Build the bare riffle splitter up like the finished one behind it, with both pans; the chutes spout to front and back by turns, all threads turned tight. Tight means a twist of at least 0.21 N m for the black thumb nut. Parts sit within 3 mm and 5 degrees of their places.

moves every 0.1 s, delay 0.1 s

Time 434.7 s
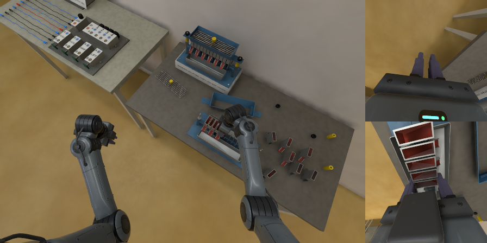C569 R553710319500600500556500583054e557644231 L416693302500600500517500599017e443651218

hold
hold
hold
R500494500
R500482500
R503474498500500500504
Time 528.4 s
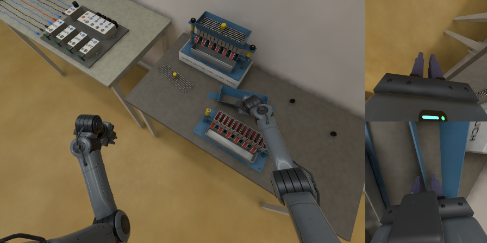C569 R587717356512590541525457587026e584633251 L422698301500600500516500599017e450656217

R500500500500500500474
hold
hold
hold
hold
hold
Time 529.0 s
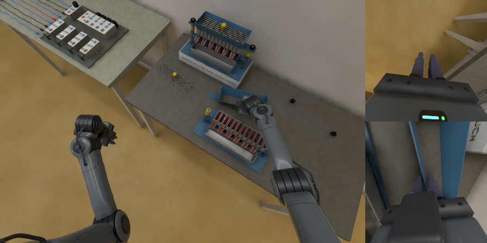C569 R587717357512590541525457587007e584633251 L422698301500600500516500599017e450655217

hold
hold
R500498500
R500489500
R500477501
R500465502
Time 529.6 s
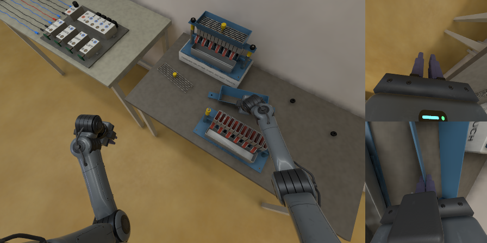C569 R587712356512590541525457587006e586634249 L422698300500600500516500599017e450655217

R499458499
R496458490501501500500
R492463481500503500500
R490467474500504500500
R488468471500505501500
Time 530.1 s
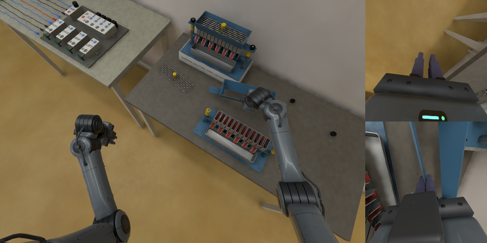C569 R584691349514590541528457586006e588640239 L422698300500600500516500599017e450656218

R488469469500505500500
R488470469500505500500
R487474466500506500500
R485479463500506500500
R484481461500506500500
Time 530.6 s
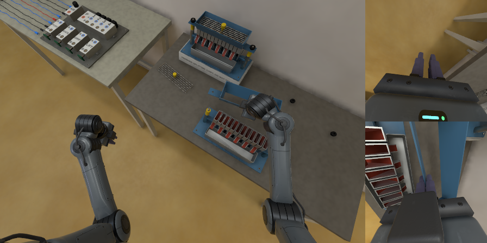C569 R577676330518590539537457582006e578649226 L422698301500600500516500599017e450656217

R484482461500507500500
R484482462501506500500e488510469
R485483463503505500500e496508467
R486489466504505500500e503505469
R488497472504504500500e510502473
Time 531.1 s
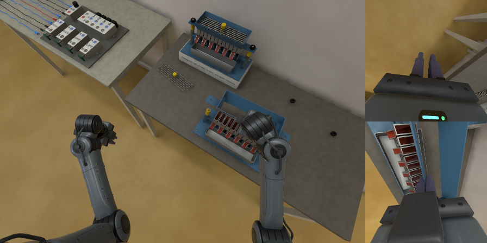C569 R569668310522589540546454576006e573654209 L422698300500600499516500599017e450655218

R492507481500503500500
R496513489496502500500
R498510496
hold
hold
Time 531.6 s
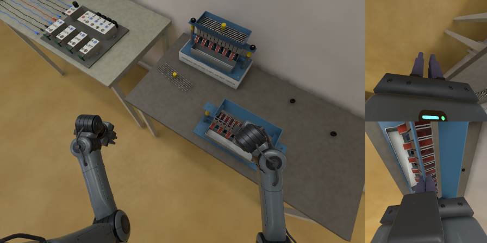C569 R567672304523590537549456575006e575655205 L422698301500600500516500599017e450656217

hold
R500501500501501498500
R501504500501501497500
R502505500
R501506500
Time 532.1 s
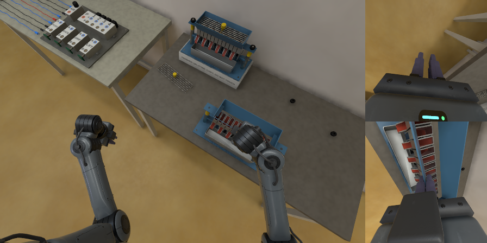C569 R568673304526589538548454575006e579654205 L422698301500600500516500599017e450656217

R499508500
R500509500
R501509500
R500508500
R500505500
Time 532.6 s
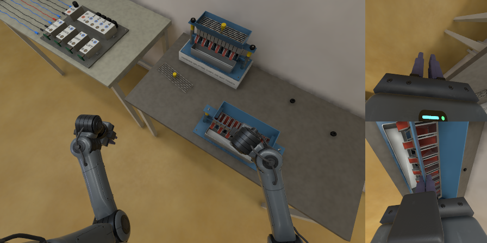C569 R567678304526589538548454575006e583653204 L422698301500600500516500599017e450656217

hold
hold
hold
hold
R500500500e505496502 L500501500
Re509489502 Le497493498
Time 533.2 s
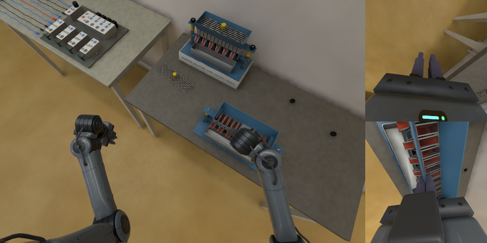C569 R567679304525589538548454575006e585652204 L422698301500600500516500599017e450655217

Re513484502 Le495489497
R500499500e514482502 L500500500e495488497
Re511485502 Le496489498
L500499500
hold
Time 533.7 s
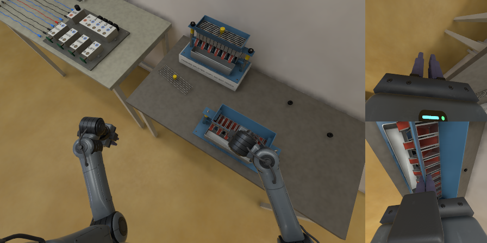C569 R565679303525589538549454575006e587645204 L419698299500600499516501599017e445650215

L500500500
hold
hold
R501498500500501498512
R501498500500501499500
R499492497
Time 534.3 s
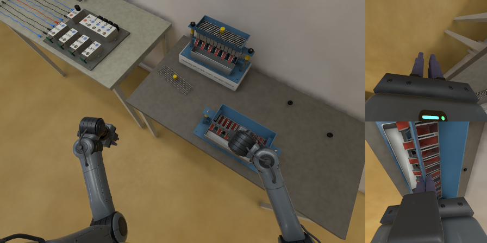C569 R565679303526589538549454574006e588645204 L419698299500600500516500599017e445650215

R495484493
R493478490
R493475490501500499526
R495477494505499500500
R497482499508499501500
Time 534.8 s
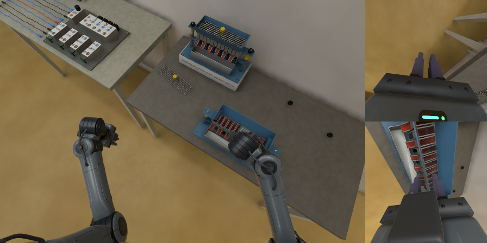C569 R562667299526587541548451573045e582647200 L419698299500600500516500599017e445650215

R498484500509499501500
R498484500508499501500
R499490500505499501500
hold
hold
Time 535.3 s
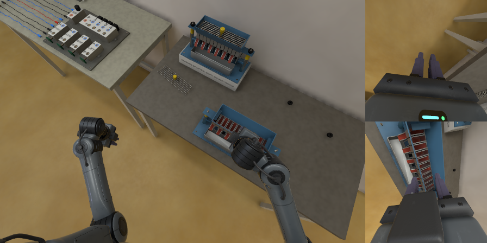C569 R561661298524583551548444568044e589645198 L419698299500600500516500599017e445650215

B500499501
R500500500 B499498506
B496495515
B494492526
B492488536
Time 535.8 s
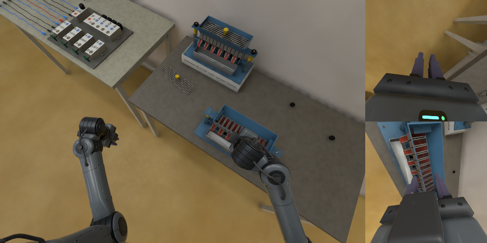C569 R560661299523583551547444568044e589645198 L419698298500600500515500599017e445650215

B490485546
L501500500 B488482554
B487479561
B486477568
B485476573
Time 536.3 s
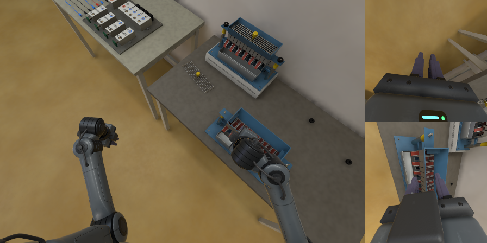C569 R555661299522583552545444570044e587645201 L413698294500600500511500599017e443650210

B484475575
B484474576
B485474577
B485475576
B485476573
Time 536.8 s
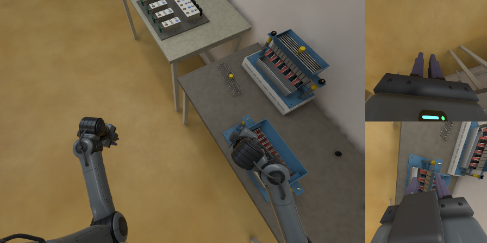C569 R555659299522583552545444570044e587643200 L413696293500600500511500599017e444648210

B486477568
B487479562
B488482555
B490485547
B492488538
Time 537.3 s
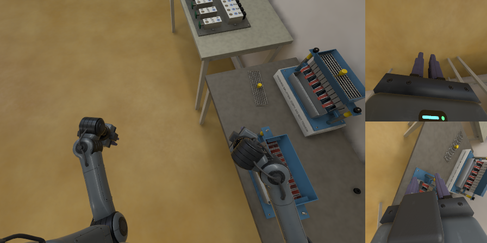C569 R560663300523583551547444569044e588647200 L418700299500600500514500599017e445652216

B494491528
B496495517
B498498507
hold
hold
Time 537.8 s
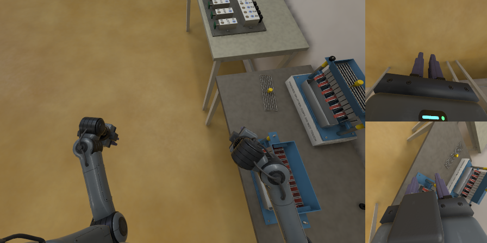C568 R558668299525583551549444567044e584651199 L417704302500600500517500598017e441656217

hold
hold
hold
R500505500e500505500 L500505500e500505500
R500512500e500512500 L500512500e500512500
R500515500e499516500 L500515499e500516500
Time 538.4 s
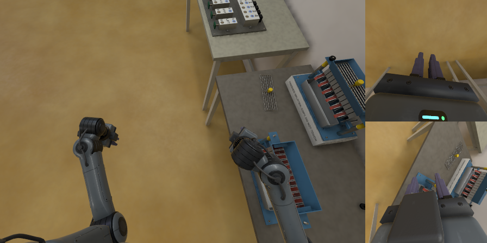C568 R558670299525583551549444567044e585653199 L417707302500600500517500598017e441658217

R500512500e499514500 L500512500e501513500
Re499507500
R500501500
hold
hold
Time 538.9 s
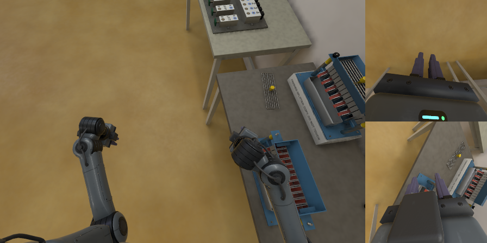C569 R559661300524583551549444567044e585645200 L417698303500600500517500599017e443650218

hold
R511499495500504502500
R523497490501509504500
R534496484501513507500
R544495480501516508500
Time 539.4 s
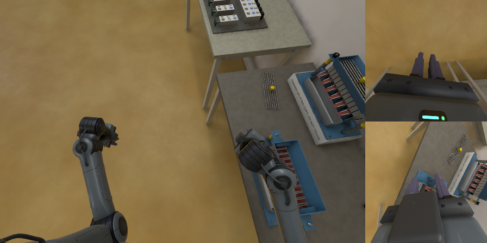C569 R569660296525584549560447560044e581646192 L418698303500600500517500599017e443650218

R547494477501518508500
R549493477502519508500
R550494478502520507500
R549496478502520507500
R550498478502519507500
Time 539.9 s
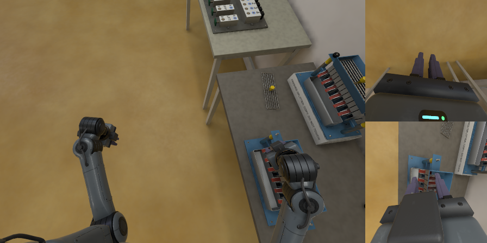C569 R595657283528587542584457533044e555649184 L418698303500600500517500599017e443650218

R550500478502519506500
R550500478502520506500
R550500477502520506500
R549501477502520506500
R550501478502520505500
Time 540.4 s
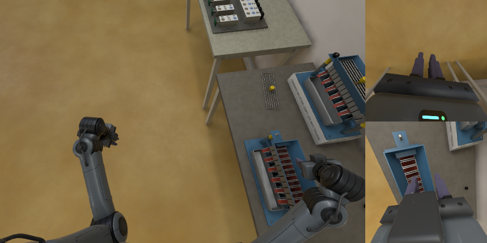C569 R619658272530589536595468502044e544650196 L417698303500600500517500599017e443650218

R550500478502521505500
R550500478503521505500
R547503479503519504500
R544508481502517503500
R543516481502517503500
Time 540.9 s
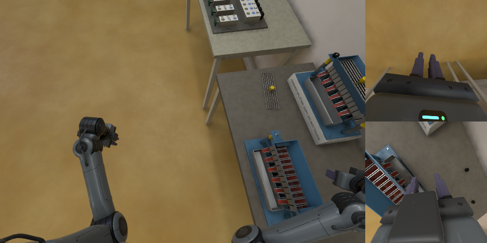C569 R645660259533590528591478465044e553650208 L417698303500600500517500599017e443650218

R543523481503518503500
R542526481503518503500
R542526481503517503500
R542526481503517502500
R542526481503518502500
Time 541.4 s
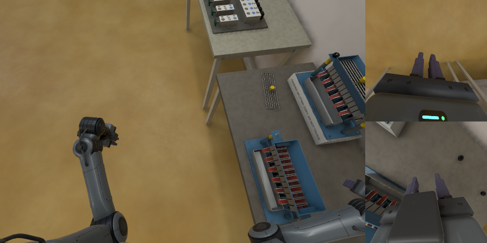C569 R671674247535591522574487434044e568649211 L418698303500600500517500599017e443650218

R543527481503518502500
R543526481503517502500
R543526481503517501500
R542526481503518501500
R542526482503518501500
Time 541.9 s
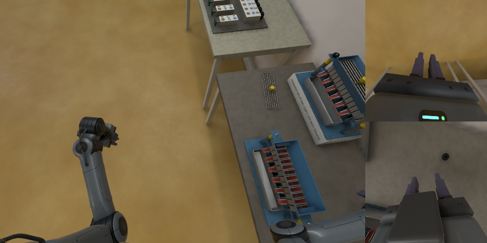C569 R694690236538592514548494413044e585644213 L417698303500600500517500599017e443650218

R542526482504517501500
R539526483504516500500
R534527485503514500500
R521526491501509500500
R509521497
